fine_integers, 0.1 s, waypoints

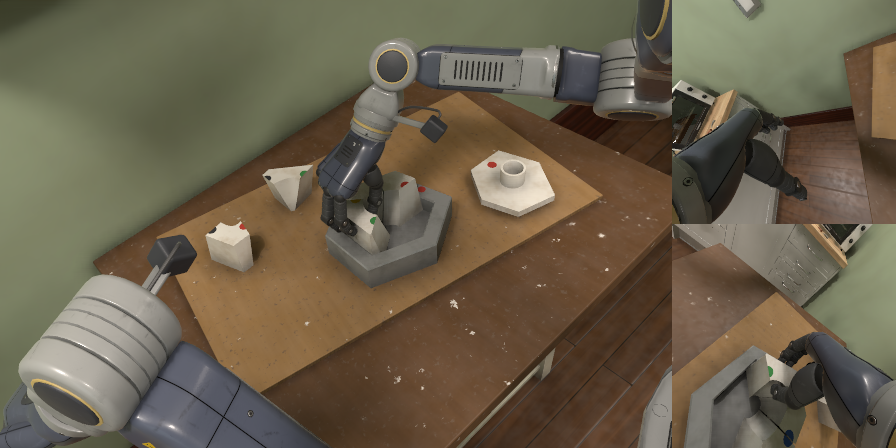R 452 -276 91, -2 -3 -100, 56 83 -4, 29, tips 15 23 124, 23 67 125, 6 68 126, -10 42 56, -22 42 51. L 523 173 265, 0 0 -100, -100 0 0, 96, tips 15 12 123, 21 -106 124, 4 -106 125, -13 -107 122, -28 -104 102. Base. Camera 184 305 755, 33 -61 -72, -93 -33 -14
45222,-27556,9147,-9132,-29927,544,2869,1522,2336,12399,2327,6655,12495,605,6755,12558,-1042,4228,5603,-2206,4198,5065,52302,17343,26510,22207,-22204,-41,9600,1502,1198,12309,2112,-10566,12424,401,-10619,12530,-1256,-10691,12154,-2817,-10436,10223,0,0,0

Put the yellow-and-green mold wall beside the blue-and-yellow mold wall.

45242,-27485,8499,-9139,-29938,534,1484,1617,3776,12056,2257,6011,12331,623,6088,12271,-968,4176,5641,-2139,4115,5099,52302,17414,26521,22210,-22208,-14,9600,1501,1198,12309,2113,-10566,12424,401,-10619,12530,-1257,-10691,12154,-2817,-10436,10223,-17,16,2
